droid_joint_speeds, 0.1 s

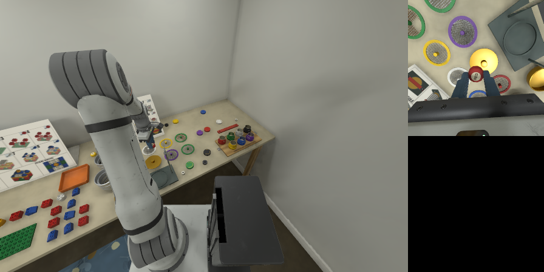R joints 70 24 115 0 41 -69, 218 -442 150, 0 0 -100, 3 100 0, 29. Torso joints 485. Base. Head -90 46. Camera -77 69 738, -1 -70 -72, -100 1 0

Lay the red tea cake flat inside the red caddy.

[0.50, 0.02, -0.04, 0.01, 0.01, 0.00, 0.82, 0.000, 0.000, 0.000, 0.00, 0.00, 0.00]
